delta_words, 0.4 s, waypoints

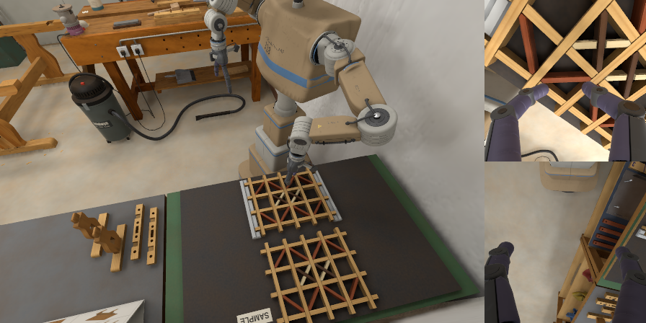R -106 542 866, 0 100 0, 44 0 -90, 126, tips 0 -74 146, 0 74 147. L 183 805 525, 0 100 0, -55 0 -83, 42, tips 0 29 146, 0 -29 146. Base. Camera 881, -3 79 61, 100 4 0

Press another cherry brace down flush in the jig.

R right 0i500500500 L left 12 down 2 near 3 ccw 16 close 1i500500500 B500500500
